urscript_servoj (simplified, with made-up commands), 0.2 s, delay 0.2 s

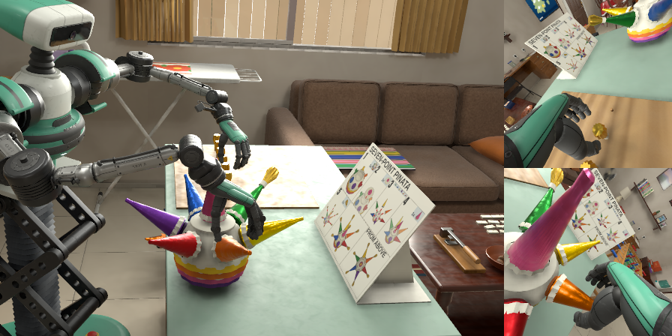R joints 84 40 -60 68 73 -68 -20, 681 -242 190, 10 -17 -98, 77 63 -3, 62, tips 15 9 124, 21 86 125, 4 85 125, -12 85 121, -27 88 110. L joints 79 89 -81 106 102 -45 -10, 479 364 106, -6 -14 -99, -92 39 0, 50, tips 15 -15 125, 21 -80 126, 4 -80 125, -13 -80 122, -28 -82 109. Torso joints 238. Base. Camera 977 -1318 801, -22 90 -37, 96 27 7
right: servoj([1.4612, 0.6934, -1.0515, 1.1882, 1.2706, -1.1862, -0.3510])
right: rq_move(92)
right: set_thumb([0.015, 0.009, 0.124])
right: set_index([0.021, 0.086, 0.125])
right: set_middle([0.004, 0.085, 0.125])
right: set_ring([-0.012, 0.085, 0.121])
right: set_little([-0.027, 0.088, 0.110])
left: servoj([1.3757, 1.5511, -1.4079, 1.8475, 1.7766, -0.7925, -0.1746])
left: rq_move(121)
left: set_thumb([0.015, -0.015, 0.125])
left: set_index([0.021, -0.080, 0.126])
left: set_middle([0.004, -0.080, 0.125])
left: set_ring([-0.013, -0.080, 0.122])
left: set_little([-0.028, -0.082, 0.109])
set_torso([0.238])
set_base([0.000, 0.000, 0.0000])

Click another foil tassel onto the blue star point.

right: servoj([1.4158, 0.6936, -1.0537, 1.1722, 1.2608, -1.1443, -0.3637])
right: rq_move(129)
right: set_thumb([0.015, 0.016, 0.124])
right: set_index([0.021, 0.079, 0.125])
right: set_middle([0.004, 0.076, 0.125])
right: set_ring([-0.012, 0.077, 0.121])
right: set_little([-0.027, 0.082, 0.110])
left: servoj([1.3197, 1.5306, -1.4414, 1.8415, 1.7399, -0.7046, -0.1706])
left: rq_move(164)
left: set_thumb([0.015, -0.023, 0.125])
left: set_index([0.021, -0.071, 0.126])
left: set_middle([0.004, -0.072, 0.125])
left: set_ring([-0.013, -0.071, 0.122])
left: set_little([-0.028, -0.071, 0.109])
